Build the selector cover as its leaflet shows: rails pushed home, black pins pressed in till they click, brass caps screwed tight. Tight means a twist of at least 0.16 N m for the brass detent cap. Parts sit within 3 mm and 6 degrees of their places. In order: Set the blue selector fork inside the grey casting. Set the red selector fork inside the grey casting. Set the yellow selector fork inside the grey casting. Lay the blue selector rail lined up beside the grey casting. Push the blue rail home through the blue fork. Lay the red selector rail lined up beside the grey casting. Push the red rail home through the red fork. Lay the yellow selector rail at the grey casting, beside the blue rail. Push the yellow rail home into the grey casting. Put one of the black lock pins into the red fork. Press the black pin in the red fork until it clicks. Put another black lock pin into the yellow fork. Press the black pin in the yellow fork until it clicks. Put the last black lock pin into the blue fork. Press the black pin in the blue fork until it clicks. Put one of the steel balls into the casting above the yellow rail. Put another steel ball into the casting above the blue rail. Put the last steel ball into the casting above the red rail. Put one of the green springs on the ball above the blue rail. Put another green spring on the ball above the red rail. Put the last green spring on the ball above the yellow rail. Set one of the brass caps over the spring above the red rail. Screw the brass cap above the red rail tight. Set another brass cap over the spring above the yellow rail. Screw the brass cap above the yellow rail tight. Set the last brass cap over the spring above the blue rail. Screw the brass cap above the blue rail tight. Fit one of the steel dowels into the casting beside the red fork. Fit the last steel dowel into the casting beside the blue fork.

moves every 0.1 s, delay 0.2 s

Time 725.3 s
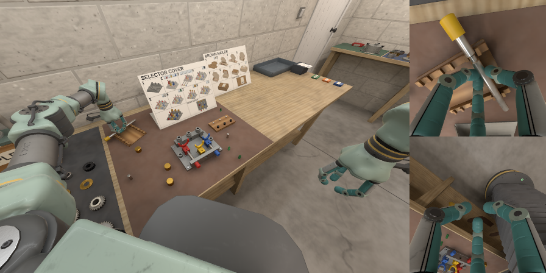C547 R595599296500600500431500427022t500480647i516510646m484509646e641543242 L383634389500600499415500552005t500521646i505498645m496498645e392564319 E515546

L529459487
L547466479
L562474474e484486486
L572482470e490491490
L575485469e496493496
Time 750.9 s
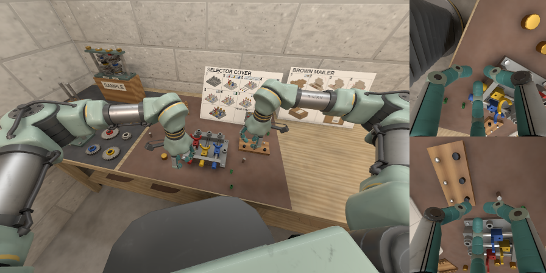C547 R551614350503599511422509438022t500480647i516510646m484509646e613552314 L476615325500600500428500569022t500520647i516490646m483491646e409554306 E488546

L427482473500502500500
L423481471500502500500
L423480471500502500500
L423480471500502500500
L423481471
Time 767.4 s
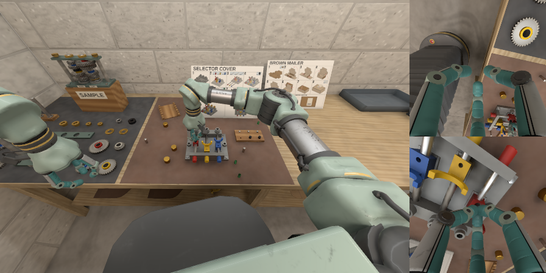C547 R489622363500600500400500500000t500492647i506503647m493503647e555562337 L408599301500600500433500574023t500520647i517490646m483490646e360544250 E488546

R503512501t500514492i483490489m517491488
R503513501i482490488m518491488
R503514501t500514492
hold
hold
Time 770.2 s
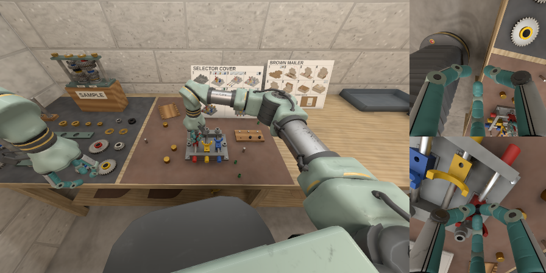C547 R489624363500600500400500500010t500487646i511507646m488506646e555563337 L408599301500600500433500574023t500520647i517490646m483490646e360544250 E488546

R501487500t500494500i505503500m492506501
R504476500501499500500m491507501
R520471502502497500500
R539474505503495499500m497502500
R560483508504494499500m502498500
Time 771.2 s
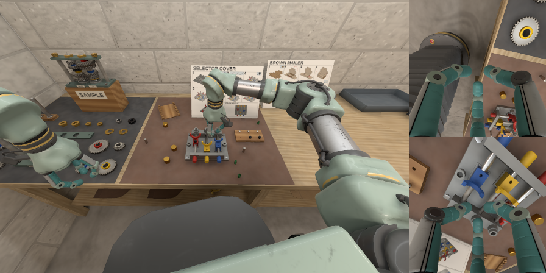C547 R511614367502600506400502493024t500481646i517510646m482511647e574556334 L408599301500600500433500574023t500520647i517490646m483490646e360544250 E488546

R582500511504493498500
R581502511505493497500
R575510510505493497500
R565519509505493497500
R545527506504495498500
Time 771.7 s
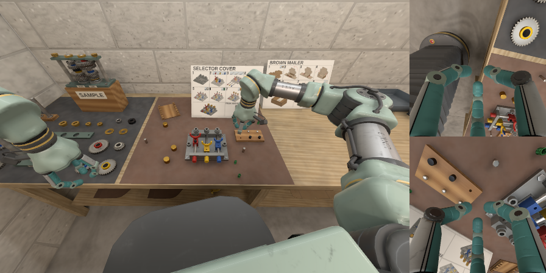C547 R546615372503599513402506482023t500481646i517510646m483510647e600555324 L408599301500600500433500574023t500520647i517490646m483490646e360544250 E488546

R525528503503496498500
R509520500
hold
hold
hold
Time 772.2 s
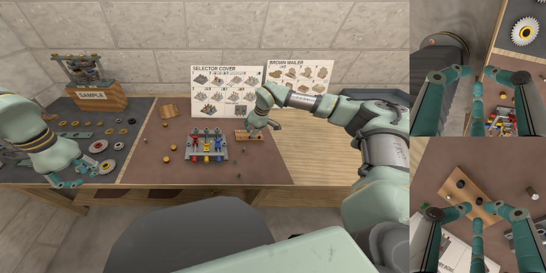C547 R561625375505598518403509476023t500481646i517510646m483510647e610559317 L408599301500600500433500574023t500520647i517490646m483490646e359544250 E488546

hold
hold
hold
R499499499
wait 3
R500508501
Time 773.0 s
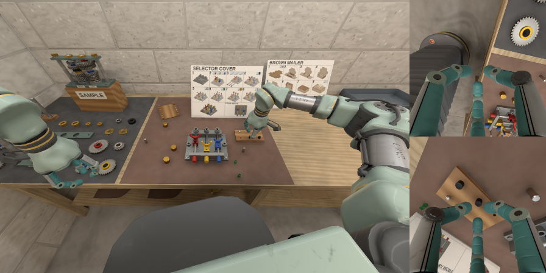C547 R561625375505598518403510476023t500481646i517510646m483510647e610560317 L408599301500600500433500574023t500520647i517490646m483490646e359544250 E488546

R500516502
R500522503
R500520503
R500513502
hold
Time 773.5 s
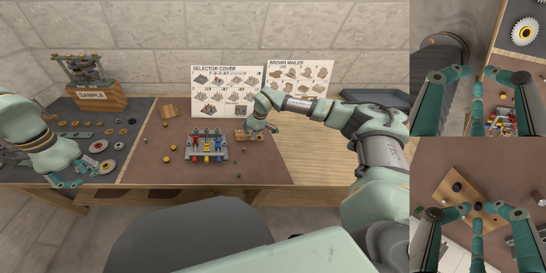C547 R561630376505598518403510476023t500481646i517510646m483510647e609562317 L408599301500600500433500574023t500520647i517490646m483490646e359544250 E488546

R501501499
Rt500504500i497499501m504498500
R501500499t500505500i497498501
Rt500505500i497498501m505497500
Rt500505500i496498500m505497500
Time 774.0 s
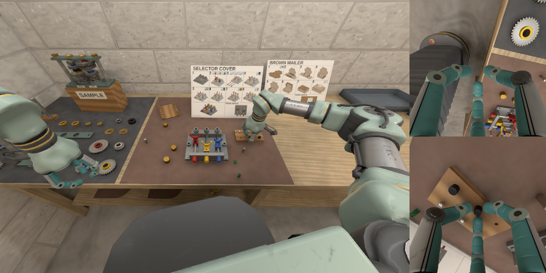C547 R561633376505598518403509476019t500483647i515509646m484509647e608564318 L408599301500600500433500574023t500520647i517490646m483490646e360544250 E488546

Rt500505500i496498500m505497500
Rt500500499i496498500m503498500
Rt500503498i497498498m505497497
Rt500508496i492495495m510494494
Rt500512494i487492491m515492490
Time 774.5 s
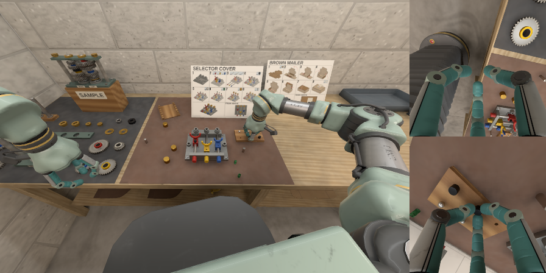C547 R561633376505598518403509476011t500486647i511507647m488506648e608564318 L408599301500600500433500574023t500520647i517490646m483490646e360544250 E488546

Rt500512494i486492491m515492490
hold
hold
R500487499i487493492
R499473498501499500500e499484502
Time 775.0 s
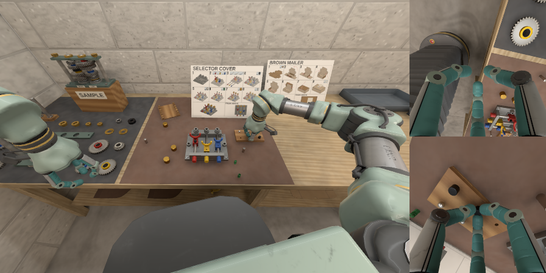C547 R561633376505598518403510476008t500488646i511506646m490506646e608564317 L408599301500600500433500574023t500520647i517490646m483490646e360544250 E488546

R491457495501497500500
R479449489502494500500
R459456480502493500500
R442469473502492500500
R430480468501493500500
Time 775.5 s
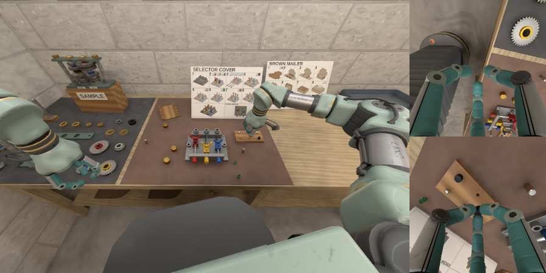C547 R557622375504598520404510472008t500488646i511506646m490506646e609559317 L408600301500600500433500574023t500520647i517490646m483490646e359545250 E488546

R426486466501493500500
R424487465501493500500
R425487464502492500500m514491491
R425487464502492500500e440490526
R428490465502492500500
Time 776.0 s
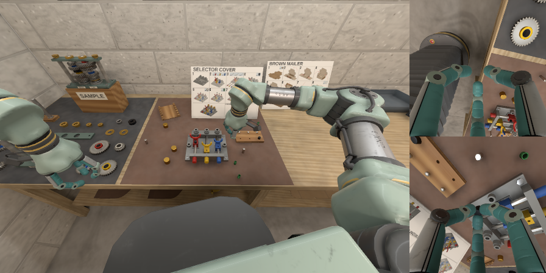C547 R532615364503598522407511464008t500488646i511506646m490506646e597555326 L408600301500600500433500574023t500520647i517490646m483490646e360545250 E488546

R440505470502493500500
R455522477502493500500
R474532487501495500500
R489532493
R498522498
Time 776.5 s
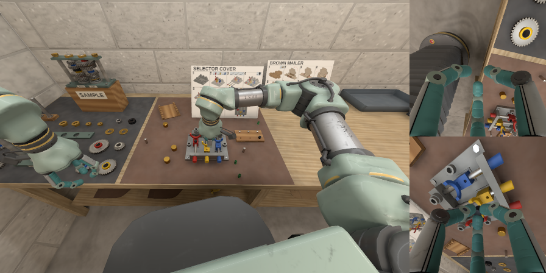C547 R504615351501597525412513454008t500488646i511506646m490506646e575553334 L408599301501600500433500574023t500520647i517490646m483490646e360544250 E488546

hold
hold
hold
R501499499501499500500
hold
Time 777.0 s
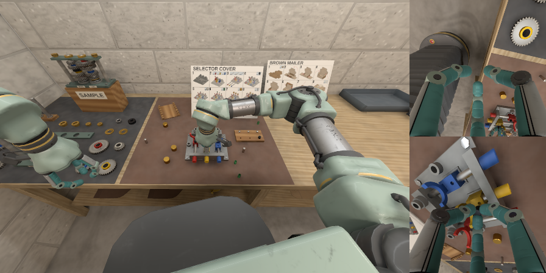C547 R502622350500597525413513452008t500488646i511506646m490506646e572559335 L408599301500600500433500574023t500520647i517490646m483490646e360544250 E488546

hold
hold
R502500500
R502501500
R502503500
R502503500
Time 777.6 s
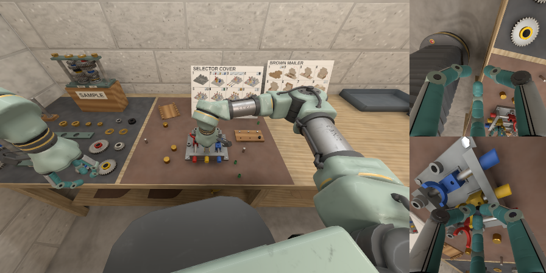C547 R502622350500597526413513452008t500488646i511506646m490506646e572559335 L408599301500600500433500574023t500520647i517490646m483490646e360544250 E488546

R501504500
R501503499m513491492
R501503499
R501503499
hold
